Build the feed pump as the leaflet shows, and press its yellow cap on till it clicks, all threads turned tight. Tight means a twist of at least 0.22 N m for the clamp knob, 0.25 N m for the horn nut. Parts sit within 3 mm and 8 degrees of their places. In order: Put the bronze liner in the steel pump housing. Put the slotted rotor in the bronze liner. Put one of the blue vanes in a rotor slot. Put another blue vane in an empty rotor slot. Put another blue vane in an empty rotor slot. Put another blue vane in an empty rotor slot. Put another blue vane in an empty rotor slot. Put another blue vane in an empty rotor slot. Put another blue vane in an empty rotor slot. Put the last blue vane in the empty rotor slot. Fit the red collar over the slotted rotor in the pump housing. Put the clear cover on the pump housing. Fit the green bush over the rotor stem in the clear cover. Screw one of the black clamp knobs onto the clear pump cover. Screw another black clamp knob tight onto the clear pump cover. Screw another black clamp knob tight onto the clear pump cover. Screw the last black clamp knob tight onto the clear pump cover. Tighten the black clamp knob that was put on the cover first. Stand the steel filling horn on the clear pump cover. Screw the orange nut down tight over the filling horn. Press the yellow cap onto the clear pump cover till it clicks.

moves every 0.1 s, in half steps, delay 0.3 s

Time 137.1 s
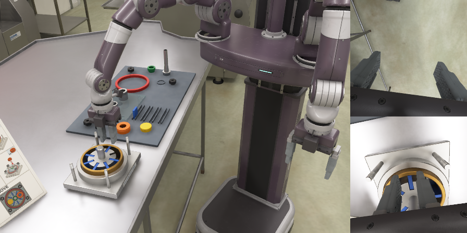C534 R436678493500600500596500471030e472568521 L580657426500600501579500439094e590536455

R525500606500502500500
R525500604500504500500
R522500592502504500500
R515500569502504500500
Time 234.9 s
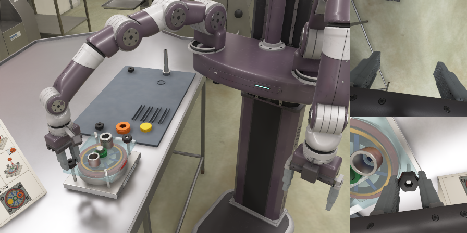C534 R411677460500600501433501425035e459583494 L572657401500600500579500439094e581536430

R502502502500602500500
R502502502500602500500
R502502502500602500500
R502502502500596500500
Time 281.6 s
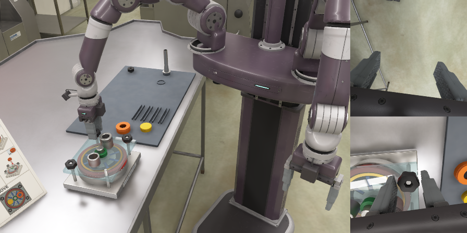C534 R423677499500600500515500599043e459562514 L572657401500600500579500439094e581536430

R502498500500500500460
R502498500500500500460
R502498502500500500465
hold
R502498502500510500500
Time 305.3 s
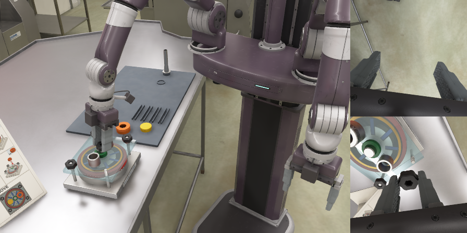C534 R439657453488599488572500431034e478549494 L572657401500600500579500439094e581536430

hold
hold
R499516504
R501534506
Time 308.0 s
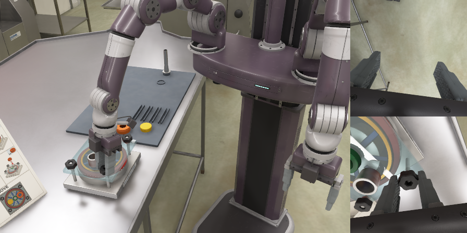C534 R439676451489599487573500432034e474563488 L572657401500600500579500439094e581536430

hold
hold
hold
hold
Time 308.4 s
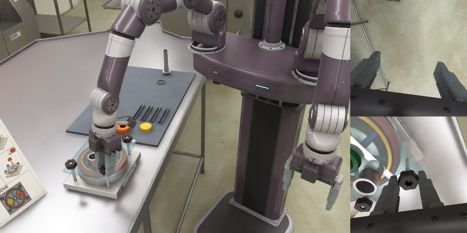C534 R439676451488599488573500432045e474563488 L572657401500600500579500439094e581536430

R502498502502500498500
R500498502507500493500
R500500502511498489500
R502502502514500486500
R502502502514500488500
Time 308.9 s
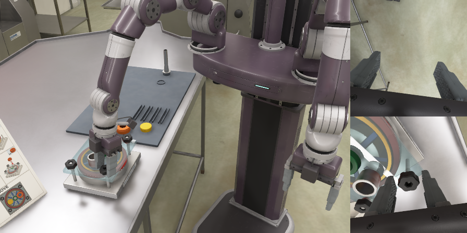C534 R439676451489599488573500431046e474564488 L572657401500600500579500439094e581536430

R502500502511496491500
R502498502504460497500
R502498502500418498500
R500498502500398500500
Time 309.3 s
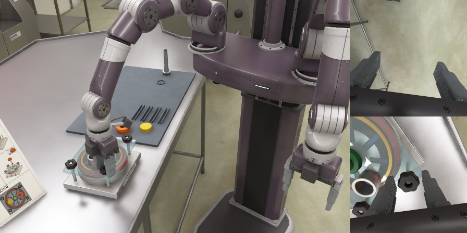C534 R439677451498600498573500432046e472568486 L572657401500600500579500439094e581536430

R500500502500396502500
R502500502500394502500
R502498502500394500500
R500496502500396500500
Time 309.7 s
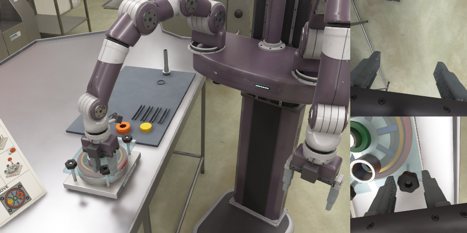C534 R439677451501600500597500475046e472569486 L572657401500600500579500439094e581536430

R500498502500394500500
R502498502500394500500
R502498502500394500500
R502498502500396502500
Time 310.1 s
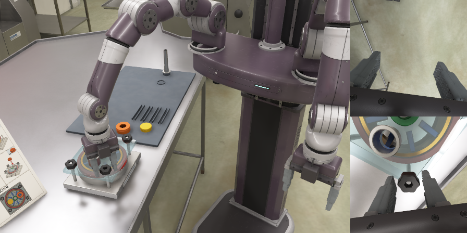C534 R439677451500600500585500552046e472569486 L572657401500600500579500439094e581536430

R500498502500396502500
R500498502500396500500
R502498502500400500500
R502498502500434500500
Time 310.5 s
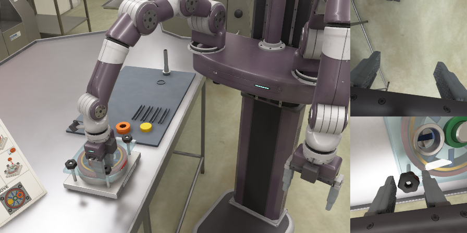C534 R439677451500600500522500598046e472569486 L572657401500600500579500439094e581536430

hold
hold
R500500500500500500500
hold
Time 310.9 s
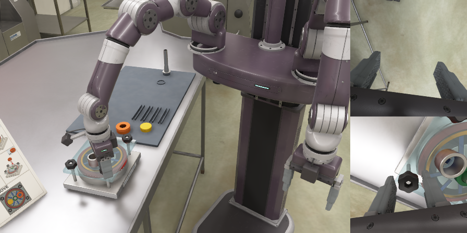C534 R439677451500600500456500590046e472569486 L572657401500600500579500439094e581536430

R502498502
hold
R502498502498500500460
R500498502500500500460
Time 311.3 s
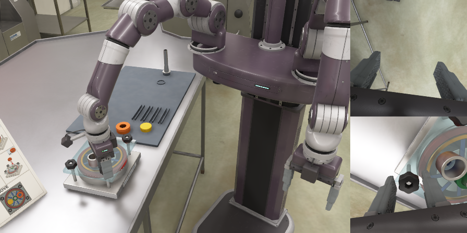C534 R439677451500600501454500589046e472569486 L572657401500600500579500439094e581536430

R500498502500500500490
R500498502500500500490
R500498502500506500490
R500498502500542500500
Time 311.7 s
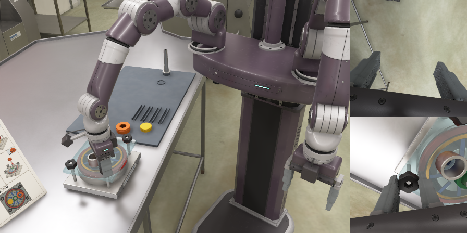C534 R439677451500600500454500589034e472569486 L572657401500600500579500439094e581536430

R500498502500582500500
R500498502500602500500
R500498502500606500500
R500498502500606500500
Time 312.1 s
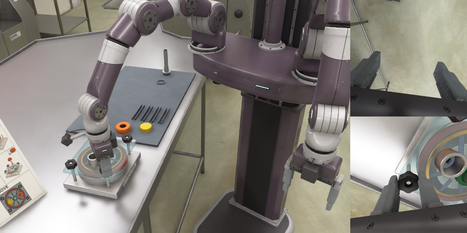C534 R439677451501600500466500594034e472569486 L572657401500600500579500439094e581536430

R500498502500608500500
R500496502500606500500
R500496502500606500500
R500496502500606500500
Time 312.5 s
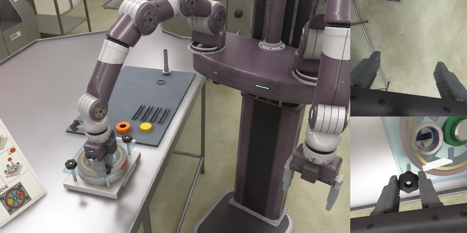C534 R439677451501600500543500590034e472569486 L572657401500600501579500439094e581536430

R502496502500606500500
R502496502500608500500
R502496502500606500500
R502496502500608500500
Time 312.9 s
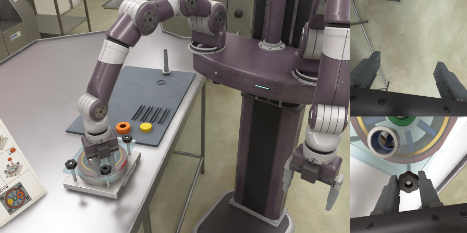C534 R439677451500600500595499531034e472569486 L572657401500600501579500439094e581536430

R502496502500608500500
R502496502500606500500
R502496502500606500500
R502496502500606500500
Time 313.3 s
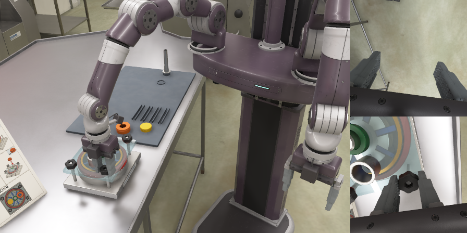C534 R439677451500600500588500453034e472569486 L572657401500600500579500439094e581536430

R502496502500606500500
R502496502500606500500
R502496502500608500500
R502496502500606500500
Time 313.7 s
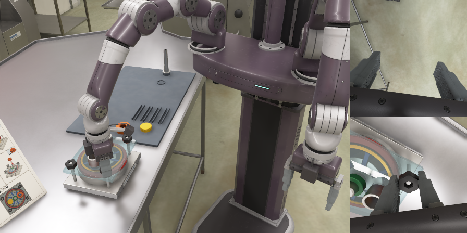C534 R439677451500600500527500404034e472569486 L572657401500600500579500439094e581536430

R502496502500606500500
R502496502500608500500
R502496502500608500500
R502496502500608500500
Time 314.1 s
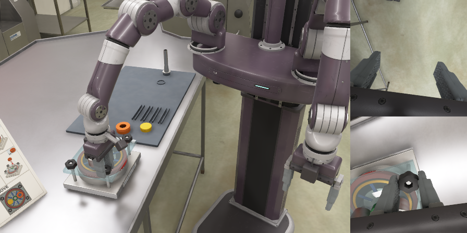C534 R439677451500600501449501414034e472569486 L572657401500600500579500439094e581536430

R502496502500606500500
R502496502500606500500
R502496502500602500500
R502496502500566500500
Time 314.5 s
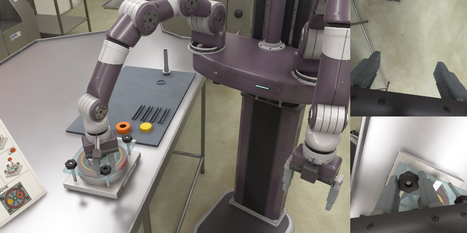C534 R439677451500600501402501478034e472569486 L572657401500600500579500439094e581536430

R502496502500524500500
hold
hold
hold
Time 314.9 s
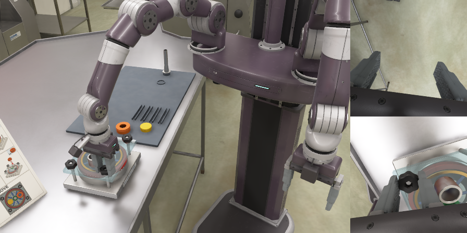C534 R439677451500600500410500544034e472569486 L572657401500600500579500439094e581536430

hold
hold
R501494504
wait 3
R501494504500500500510
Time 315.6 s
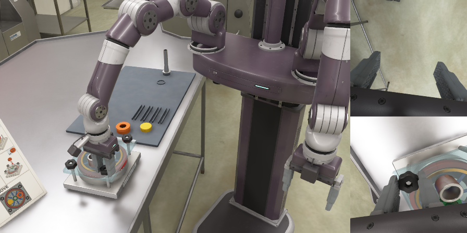C534 R439677451500600500411500546034e472569486 L572657401500600501579500439094e581536430

R501494504500500500509
hold
hold
R500500502500480500500
R500500502500440500500
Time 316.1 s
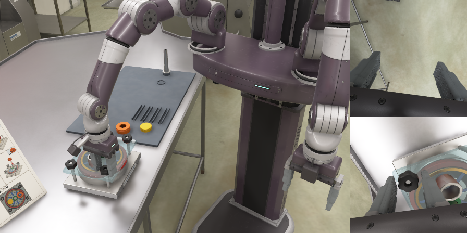C534 R439677451500600500411500546043e472569486 L572657401500600500579500439094e581536430

R502498502500408500500
R502498502500398500500
R502498502500398500500
R502498502500396500500
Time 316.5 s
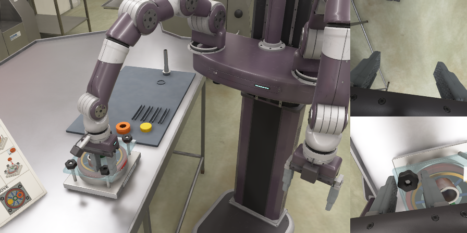C534 R439677451500600500404500527043e472569486 L572657401500600501579500439094e581536430

R502498500500396500500
R500498502500396500500
R500498502500396500500
R502498502500398500500
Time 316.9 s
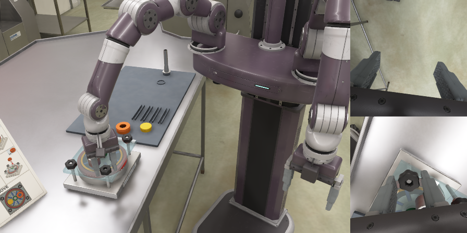C534 R439677451500600501413500451043e472569486 L572657401500600500579500439094e581536430

R502498502500396500500
R500498502500396500500
R500498502500398500500
R502498502500396500500
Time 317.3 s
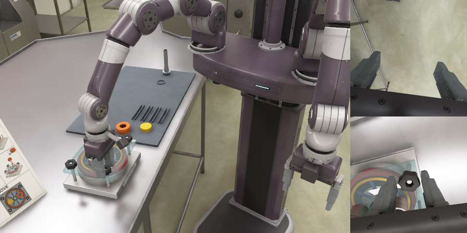C534 R439677451500600501473500404043e472569486 L572657401500600500579500439094e581536430

R502498502500396500500
R502498502500398500500
R500498502500398500500
R500498502500396500500
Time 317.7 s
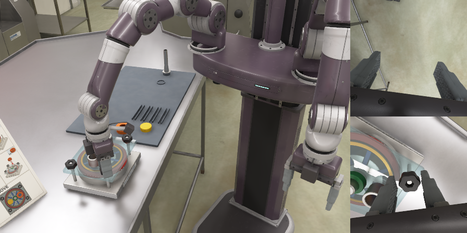C534 R439677451500600500549500413043e472569486 L572657401500600500579500439094e581536430

R502498502500396500500
R502498502500398500500
R502498502500396502500
R500498502500396502500
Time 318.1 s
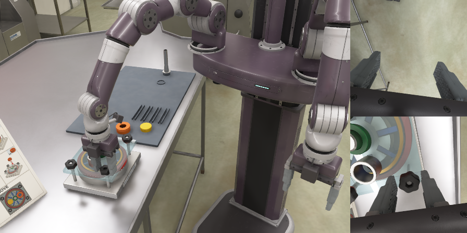C534 R439677451500600500596500473043e472569486 L572657401500600500579500439094e581536430

R502498500500396500500
R502498500500398500500
R500498502500396500500
R500498502500396500500
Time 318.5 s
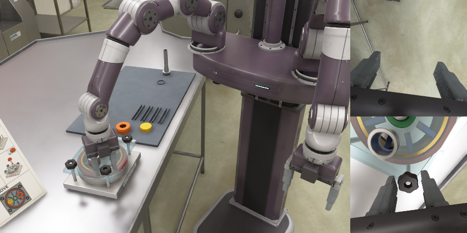C534 R439677451500600500587500549043e472569486 L572657401500600500579500439094e581536430

R502498502500396500500
R502498502500396502500
R502498502500416502500
R502498502500458500500
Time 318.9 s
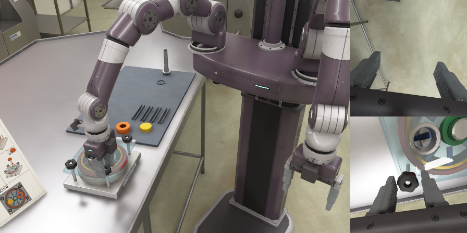C534 R439677451501600500527500596043e472569486 L572657401500600500579500439094e581536430

hold
R500500502
hold
R500498502500500500460
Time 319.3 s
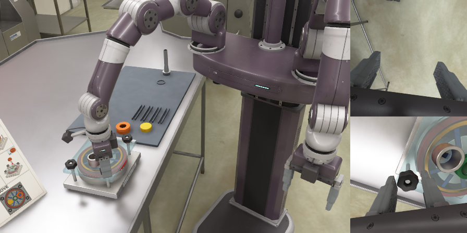C534 R439677451500600501470500595043e472569486 L572657401500600500579500439094e581536430

R500498502500500500460
R501498504500500500466
hold
R501498504500520500500
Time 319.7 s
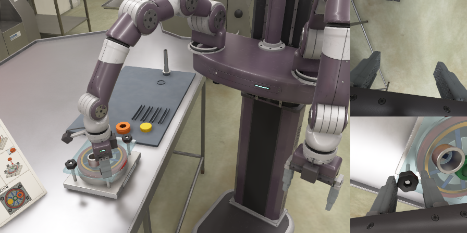C534 R439677451500600500469500595034e472569486 L572657401500600500579500439094e581536430

R501498504500562500500
R501498504500592500500
R501498504500602500500
R499498504500606500500
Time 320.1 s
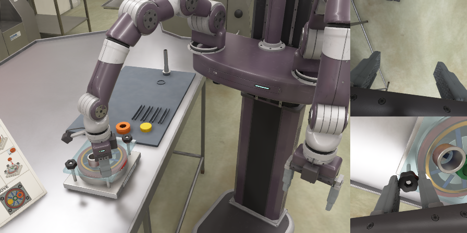C534 R439677451500600500475500597034e472569486 L572657401500600501579500439094e581536430

R499500504500606500500
R499500504500604500500
R499500504500606500500
R500500502500606500500
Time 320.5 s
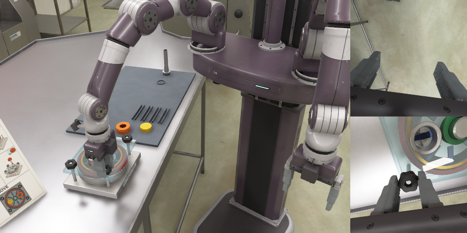C534 R439677451500600500546500589034e472569486 L572657401500600501579500439094e581536430

R500500502500606500500
R500500502500604500500
R500500502500602500500
R500500502500604500500
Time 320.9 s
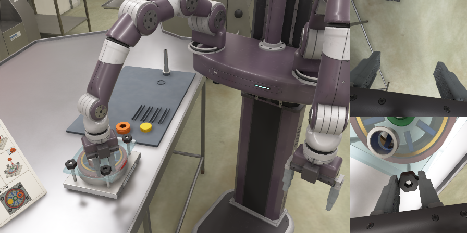C534 R439677451500600500595500530034e472569486 L572657401500600501579500439094e581536430

R500500502500604500500
R500500502500604500500
R500500502500604500500
R500500502500604500500
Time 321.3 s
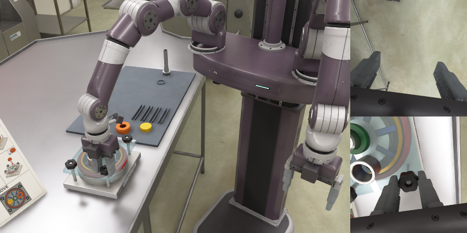C534 R439677451500600501589500454034e472569486 L572657401500600500579500439094e581536430

R500500502500604500500
R500500502500602500500
R500500502500604500500
R500500502500604500500
